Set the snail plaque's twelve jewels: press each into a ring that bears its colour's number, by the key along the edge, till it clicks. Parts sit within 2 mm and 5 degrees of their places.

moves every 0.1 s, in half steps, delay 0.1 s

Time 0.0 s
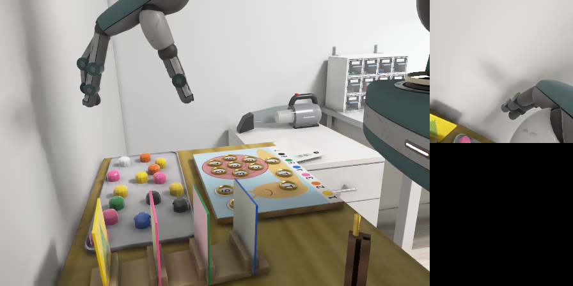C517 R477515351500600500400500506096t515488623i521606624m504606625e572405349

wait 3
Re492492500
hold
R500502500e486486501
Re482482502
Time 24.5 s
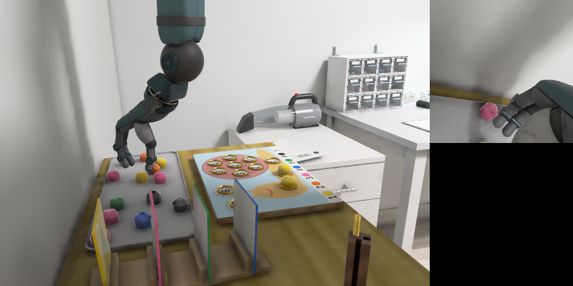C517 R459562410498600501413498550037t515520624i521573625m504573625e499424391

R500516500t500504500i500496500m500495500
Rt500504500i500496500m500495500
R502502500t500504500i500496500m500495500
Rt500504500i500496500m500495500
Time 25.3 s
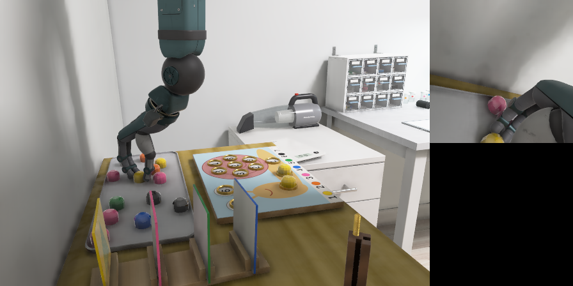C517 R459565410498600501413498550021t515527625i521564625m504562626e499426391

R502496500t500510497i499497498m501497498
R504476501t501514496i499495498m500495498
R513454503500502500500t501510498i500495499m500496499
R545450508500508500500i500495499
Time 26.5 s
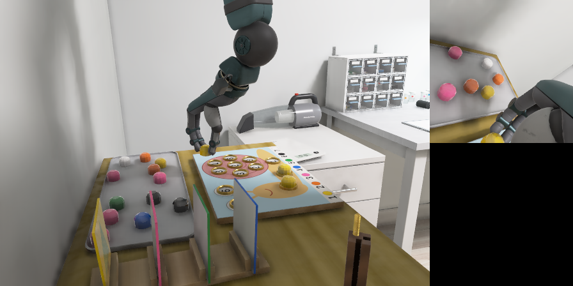C517 R500554418498600501430498571019t515529625i521564625m503562626e515415411

R608502523500528500500
R610504522500530500500
R603508520500530500500
R573514514500522500500
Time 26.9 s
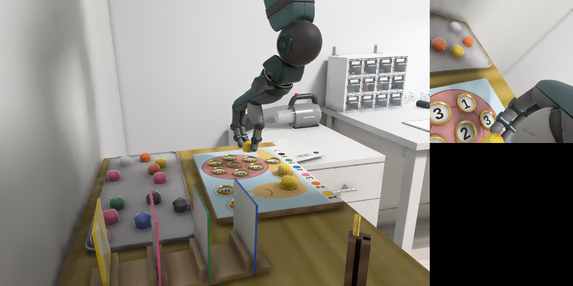C517 R523554422499600501447498585019t515529625i521564625m503562626e529419422

R541516509500512498500t500510497i500494498m501495498
R519510504t500509497i500495498m501496498
hold
Ri499496499
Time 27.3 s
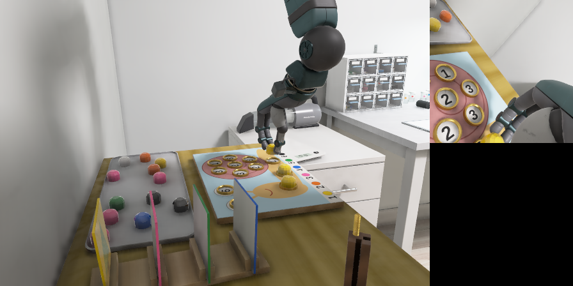C517 R530557423499600501454499589019t515529624i522564625m504562626e534421425

R500500502t500509498
hold
hold
R500512502
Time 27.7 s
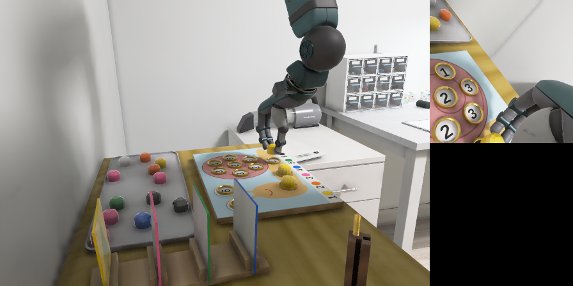C517 R530557424499600501454499589019t515529624i521564625m504562625e534421425

R500524502
R500524500
R500516500
hold
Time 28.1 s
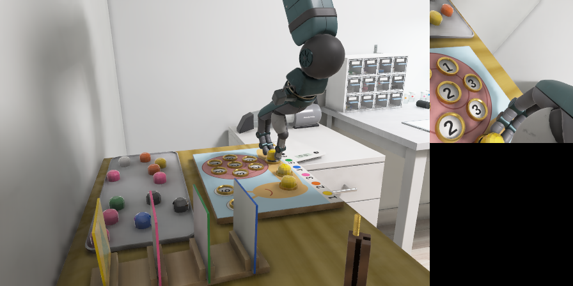C517 R530561424499600501454499589019t515529624i521564625m504562625e534426425

hold
R500500500
hold
Rt500507498i500496499m500497499
Rt500502500i500499500m500499500
R500502500t500499500i500501500m500501500
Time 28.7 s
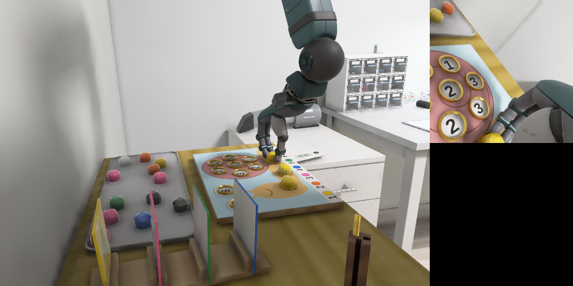C517 R530562424499600501454499589020t515528624i521564625m504563626e534426425

Rt500497500i500503500m500503500
R500498500t500495500i500505500m500505500
R500488502t500490500i500511500m500514500
R499478506t500493500i500508500m500511500
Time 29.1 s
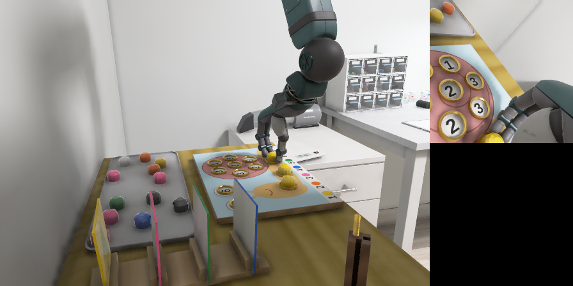C517 R530561424499600501454498589033t515522625i521570625m504569626e534425425

R494474518500502500500m500506500
R489474531
R489486533500502500500
R490500529
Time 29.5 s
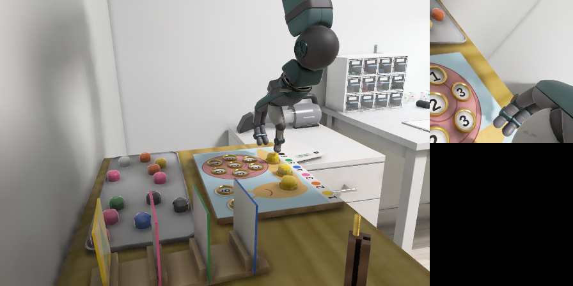C517 R528556430499600501456498590042t515518624i521575625m504576626e535419425

R494512518
R499518504
R500520500
R500524500
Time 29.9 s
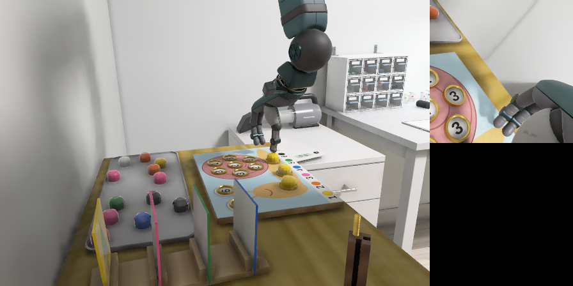C517 R528558432499600501456499590042t515518624i521575625m504576626e535420425

R502526500
hold
hold
R502506500
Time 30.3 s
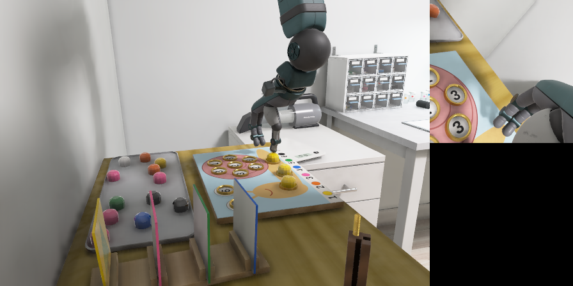C517 R528558432500600499456501590042t515518624i521575625m504576626e535419425

R498488498
R474478504505494503500
R448478506504486501500
R426488508502482502500
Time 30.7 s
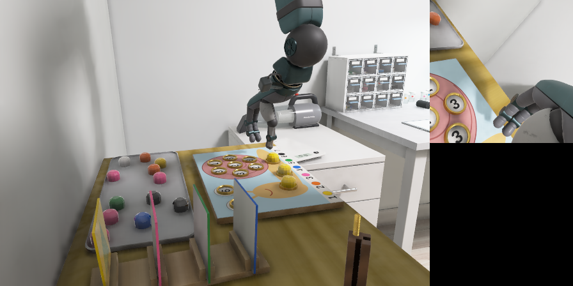C517 R520555432499600502450498586042t515518624i521575625m504576626e531416423

R408494510500480502500
R402498512500480500500
R402500510500480500500
R402500510500482500500
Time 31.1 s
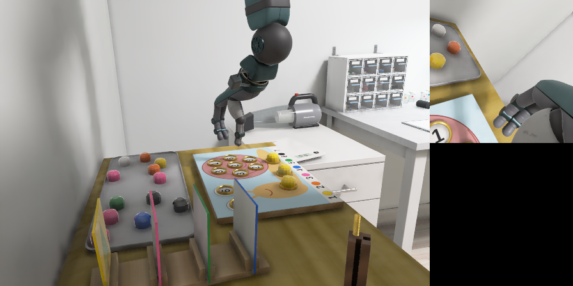C517 R502554435499600501439499579042t515518624i521575625m504576626e521414416

R400498510500484502500
R402498510500484502500
R402500510500484500500
R402500510500486500500
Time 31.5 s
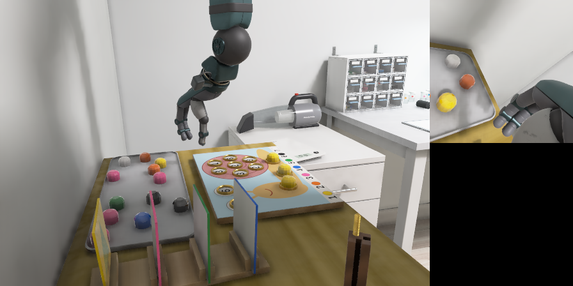C517 R481554437499600501430498571042t515518624i521575625m504576626e513415410

R402500510500488502500
R402506510500488502500
R408514508500490500500
R435520504500492500500
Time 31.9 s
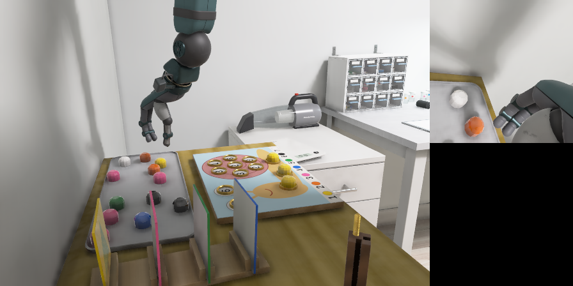C517 R460556440499600501424499565042t515518624i521575625m504576626e508421404

R466522502
R486514501
hold
hold
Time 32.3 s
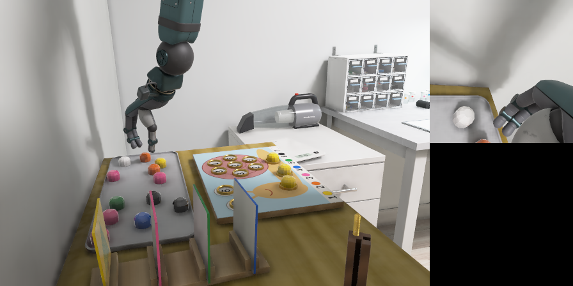C517 R455559440499600501423498563042t515518624i521575625m504576626e507425403

hold
R502518498t500507500i500496500m500494500
R502536498
R502530500t500506500i500496500m500494500
R500516500t500505500i500496500m500494500
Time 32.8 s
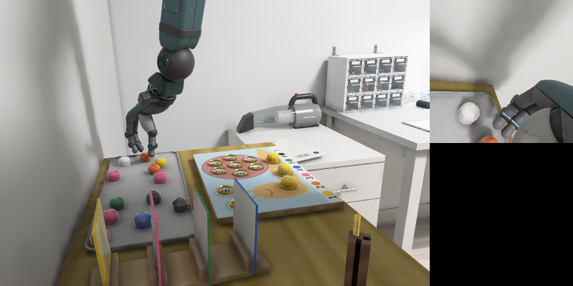C517 R456564440499600501423499563032t515524624i521572625m504570626e507430402

Rt500504500i500496500m500494500
Rt500504500i500496500m500494500
Rt500504500i500496501m500494500
Rt499500500i500496500m500499499
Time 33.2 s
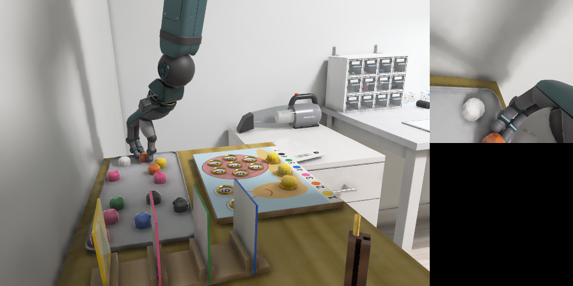C517 R456565440499600501423498563023t516528625i521567625m504564626e507431402

Ri500495500
Ri500494500
Rt500505499i500498500m500498500
R502496500t501511497i500497498m500496499
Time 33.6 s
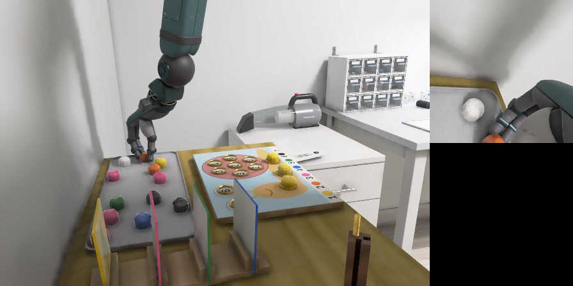C517 R456565440499600501423498563022t515526625i521563626m504564625e507431402

R504476499t502513497i499496498
R511456495t501511497i499495498
R540450485500502500500i499494498m501495498
R570458474500506500500i500493498
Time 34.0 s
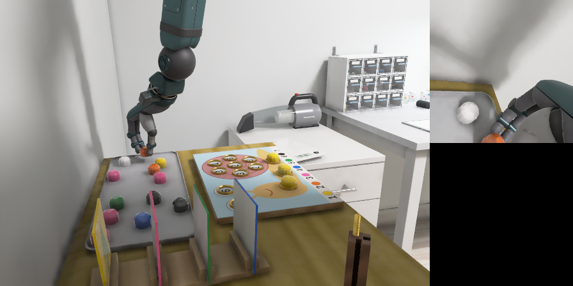C517 R458558439498600501423498563019t516529624i521564625m504563626e507422404

R587476468500508500500t500511497
R594492464500508500500t501513497i500492498
R596500464500508498500m500494498
R596500464500508498500
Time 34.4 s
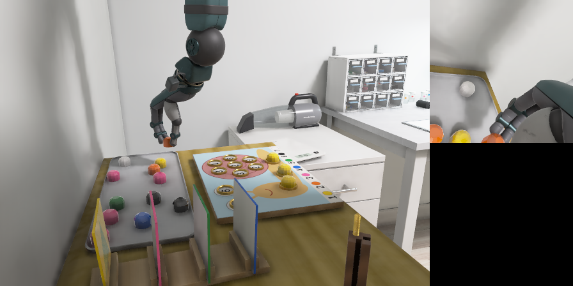C517 R477554432498600502426497568019t516529624i521563625m504563625e511414407

R596502464500510500500
R596502464500512500500
R597502466498512498500
R597502466500514498500
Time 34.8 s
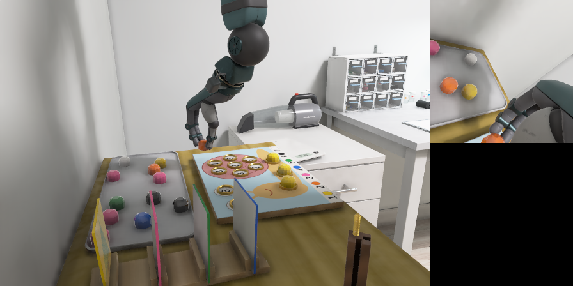C517 R498554424498600502432497573019t516529624i521563625m504563625e516414412

R596506464500514500500
R591510467500514500500
R565514477500512498500
R536516488
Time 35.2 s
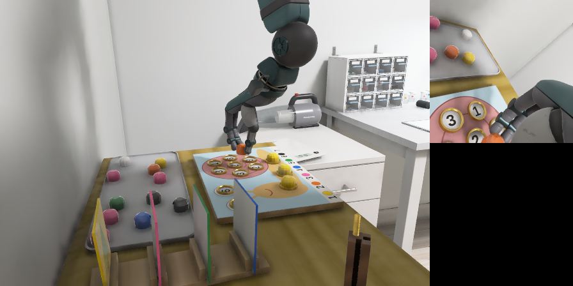C517 R517555417499600502440498580019t516529624i521563625m504563625e522420417

R515510495500502500500
R504502501500502500500
R500500502
hold
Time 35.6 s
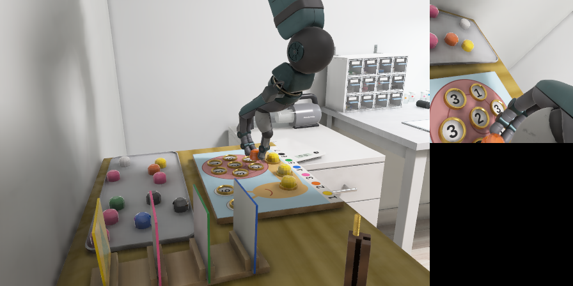C517 R520557416499600502442498581019t516529624i521563625m504563625e523422418

R500502500
R500512500
R500524500
R500524500
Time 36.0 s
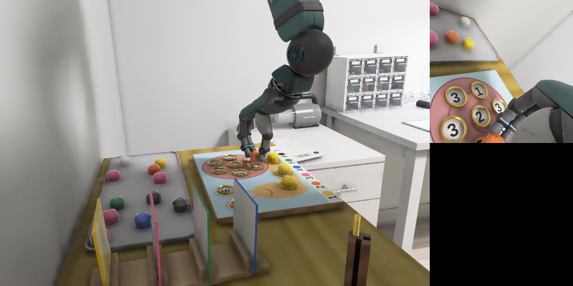C517 R520560416499600502442498581019t516529624i521563625m504563625e523424418

R500516498
hold
hold
R500500500
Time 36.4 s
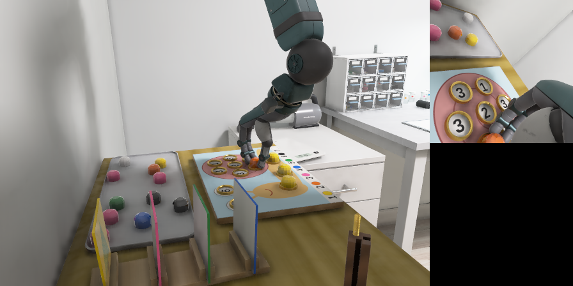C517 R520562416499600502442498581019t516529624i521563625m504563625e523426418

hold
Rt500510497i499494498m500495498
R500502500t500503499i500498499m500498499
Rt500499500i500501500m500501500
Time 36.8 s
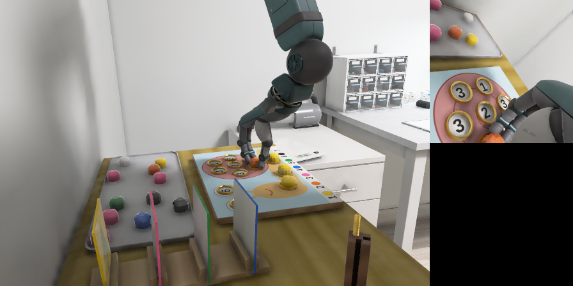C517 R520562416499600502442498581020t516528624i521563625m504563625e523427418

Rt500497500i500503500m500504500
R500498500t500495500i500505500m500505500
R498488502t500489500i500512500m500513500
R497478505t499492500i500509500m500509500
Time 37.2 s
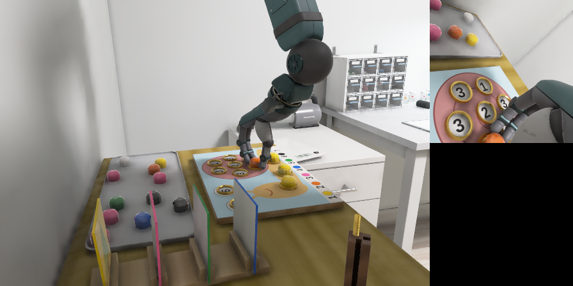C517 R520561416499600502442498581033t516522624i521570625m504570625e523426418

R491474516t499496500
R486474530
R485486534500502500500
R486500530
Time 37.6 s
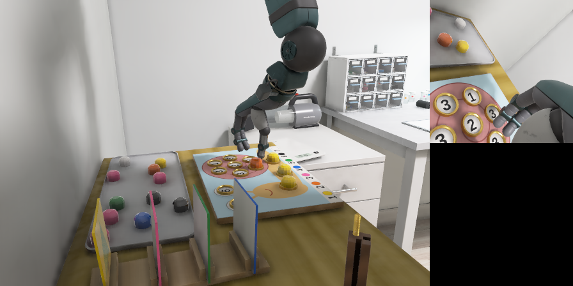C517 R518556421499600502442498582042t515518624i521575625m504575625e524419419

R491512516
R497518505
R500522500
R502526500
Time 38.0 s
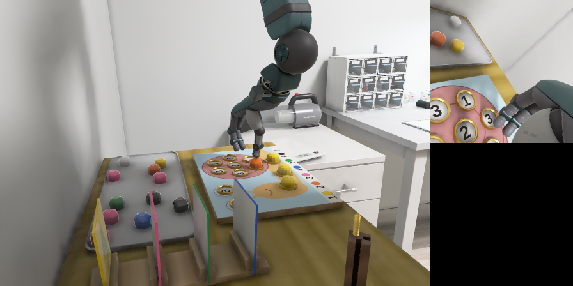C517 R516558423499600501443498582042t515518624i521575625m504575625e524420419

R502526500
hold
hold
hold
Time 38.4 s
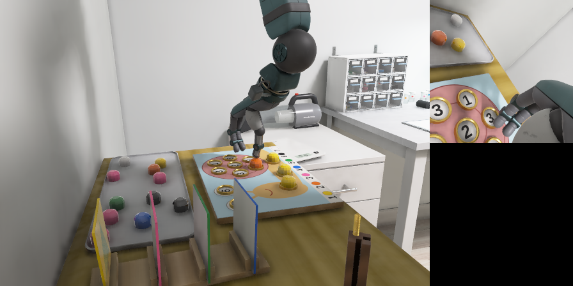C517 R516558423500600500443500582042t515519624i521575625m504575625e524420419

R502506500t501504501i500495500m500495500
R499488496
R480480482505492503500t501501500i500498500m500499500
R459478462502482502500t500505499i500498499m500499499
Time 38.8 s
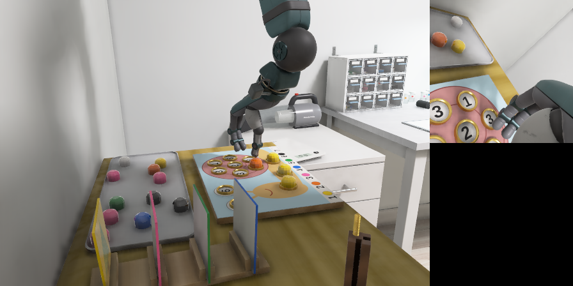C517 R514556422499600501441499580035t515522624i521571625m504571625e522418417

R438486442502474502500t500509498i500495499m500497499
R423496431502468502500t500501500i500499500m500499500
R418500428500466500500t500503500i500497500m500498500
R418500426498468500500t500499501i500501501m500500501
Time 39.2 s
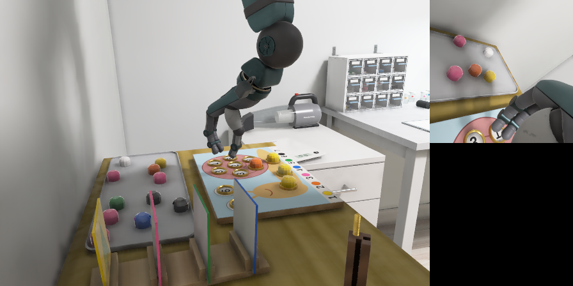C517 R500554408499600502424498565028t515526624i521568625m504570625e509416405

R415500425498468500500t500498501
R417500424500470500500i500502500
R417500424500470502500t500498500
R417500424500472502500
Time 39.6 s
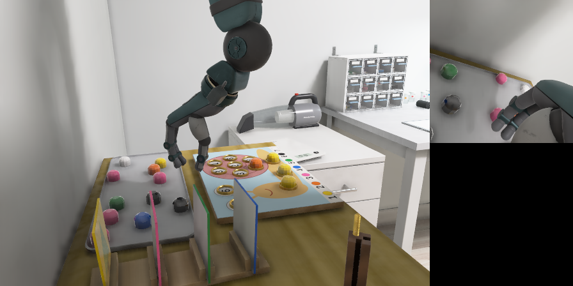C517 R482554393499600501411498546030t515524624i521570625m504570626e498415389

R417500424498474500500
R417500424498474500500
R417506424500474500500
R425512429500478500500
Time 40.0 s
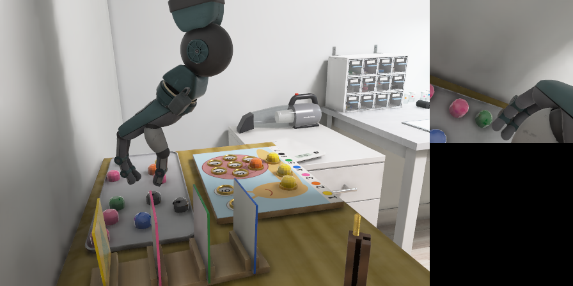C517 R464555377499600501404498527031t515524624i521570625m504570626e491415373

R447520448498486500500
R469522470498492502500
R487514487
hold
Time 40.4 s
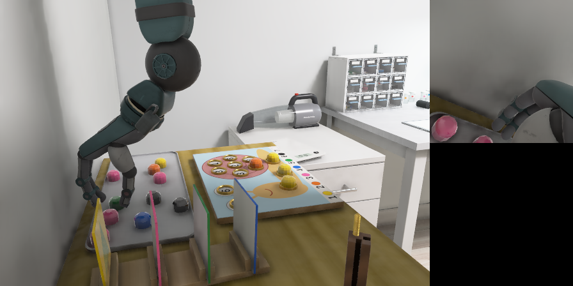C517 R456559369498600500402498520031t515524624i521570625m504570626e489419366

R500502498500500500500
hold
R502502500
R502512500
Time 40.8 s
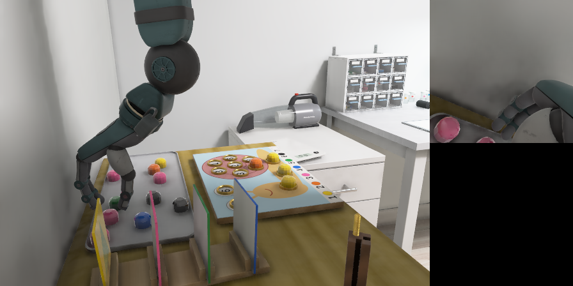C517 R456559369498600500402498520031t515524624i521570625m504570626e489419366

R500522500
R500522500
R502514502
R504508501
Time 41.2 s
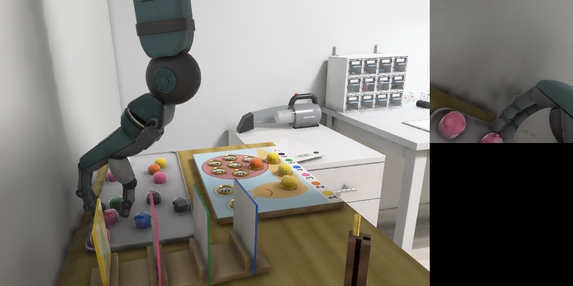C517 R457563369498600500402498520031t515524624i521570625m504570626e489423366

R506504499
R506504499
R504504499
R502504500
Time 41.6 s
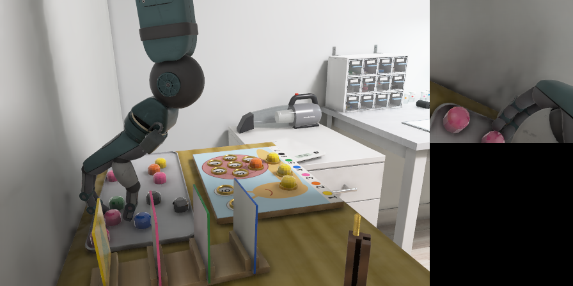C517 R458564369498600500402498520031t515524624i521570625m504570626e490424366

R500504500
hold
hold
hold
Rt500504500i500496500m500494499
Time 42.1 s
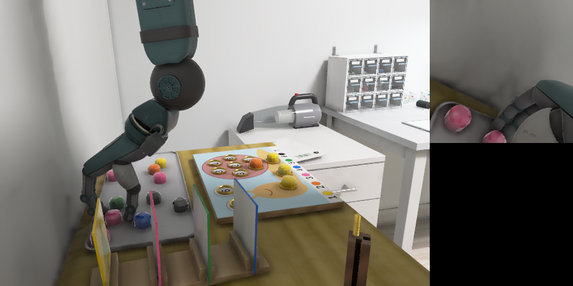C517 R458565369498600500402498520031t515524624i521570625m504570626e490425366

hold
Rt500504500i500496500m500495500
Rt500504500i500496500m500496500
Rt500499500i500496500m501500500
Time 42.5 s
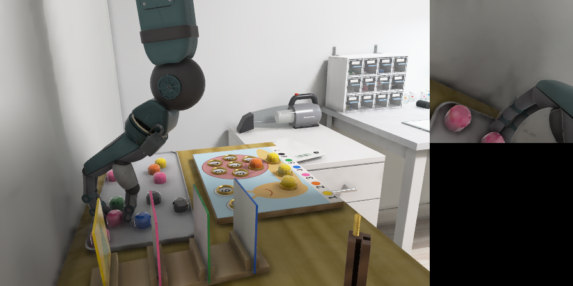C517 R458565369498600500402498520022t515528624i521566625m504564625e490425366

Rt500502500i499500500m500499500
Rt500507498i499498499m500498499
Rt501513497i500495498m500496499
R502488502t501513496i500493498
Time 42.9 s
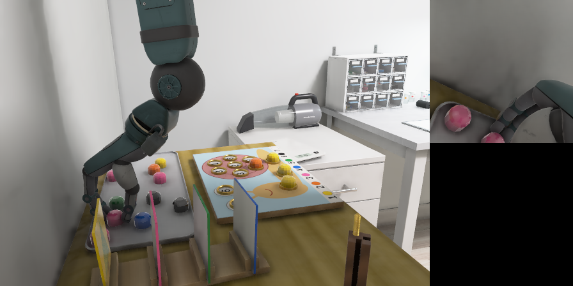C517 R458565369498600500402498520020t515529624i521565625m504564625e490425366

R505466503t501512497i500492498m500495498
R520452514500504500500
R546452533500512500500
R566464549500516500500
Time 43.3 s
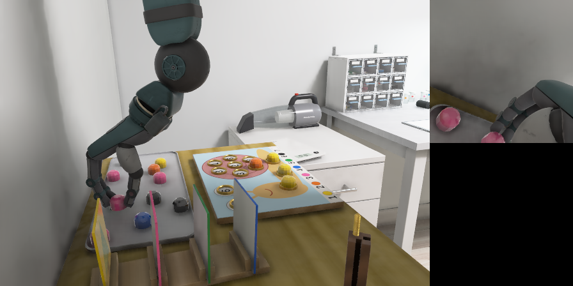C517 R463556372498600501403498524019t515530624i521565625m503563625e490416370

R576484557500520498500
R579496560500522498500
R582500562500524500500
R582502562500524500500
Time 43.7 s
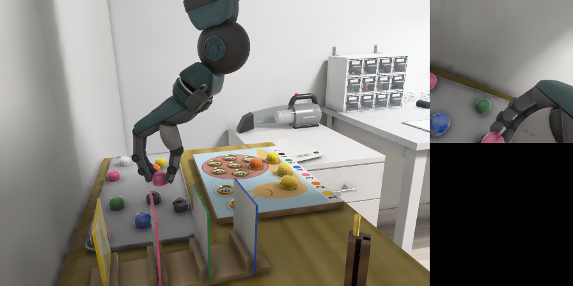C517 R479554385498600500408498540019t515529624i521564625m503563625e495415382

R582502562500526500500
R582500562500528500500
R582500562500528500500
R582502562502530500500
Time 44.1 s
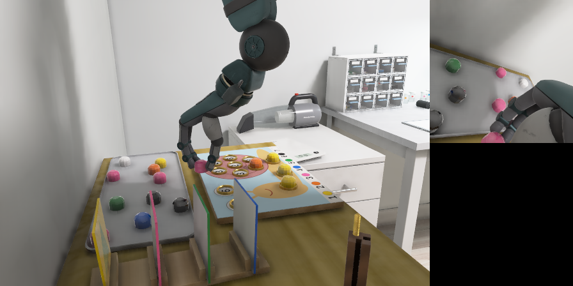C517 R497554397498600501418498558019t515529624i521564625m503563625e503417398

R583508561502530500500
R569512550500526498500
R542514534500516498500
R520512516502508500500
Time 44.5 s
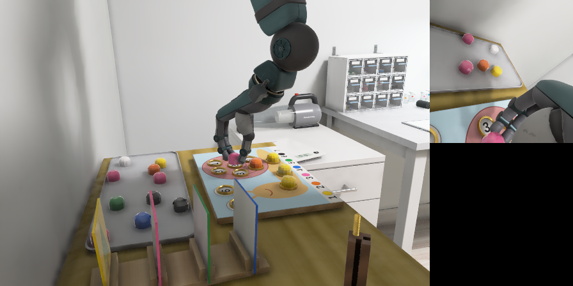C517 R510556407499600501430498572019t515529624i521564625m503563625e513421410

R508506506
hold
hold
hold
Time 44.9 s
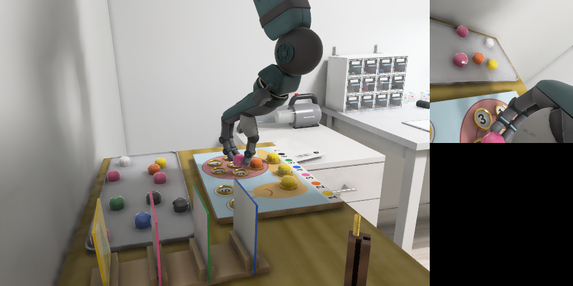C517 R511557408498600502431498572019t515529624i521564625m503563625e514422411

R502512498
R502524498
R502524498
R500516500
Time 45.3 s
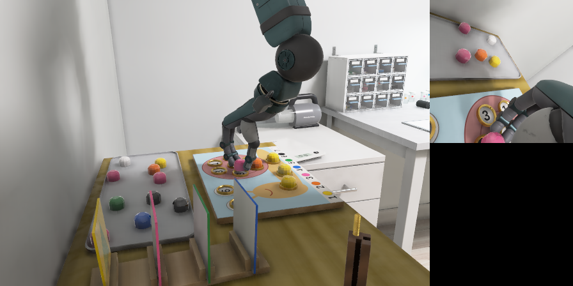C517 R512561408498600502431498572019t515529624i521564625m503563625e514426411

R500508500
hold
hold
Rt501509498i499494499m501496499
R500502500t500503500i500498500m500499500
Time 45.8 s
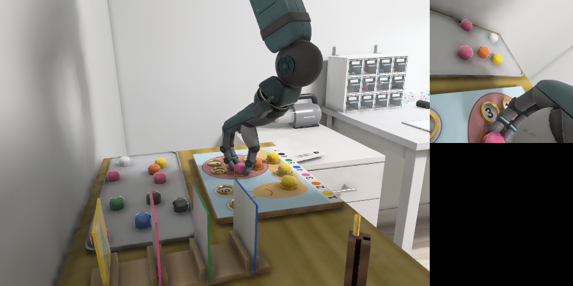C517 R512562408498600502431498572019t515530624i521565625m503563625e514427410

Rt500499500i500501500m500501500
R500498500t500497500i500503500m500503500
R500488500t500495500i500505500m500505500
R497478505t500490500i500510500m500511500
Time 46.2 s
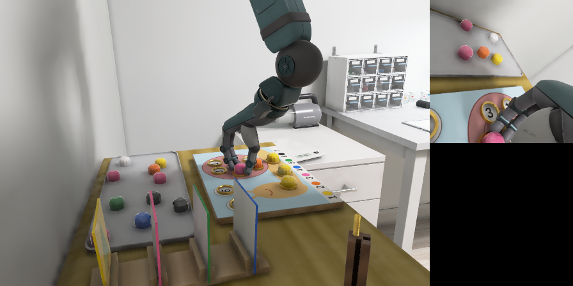C517 R512562408498600502431498572024t515527624i521567625m504566625e514426411

R487474517t500492500i500507500m500509500
R480474529500502498500
R480484531
R481500527500502500500
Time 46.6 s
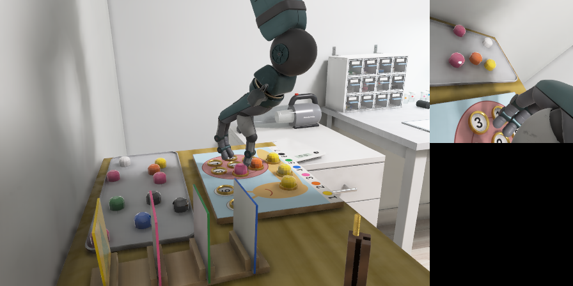C517 R509556412499600501431498573041t515519624i521575625m504575625e515419411

R489512515
R497518505
R500522500
R500524498
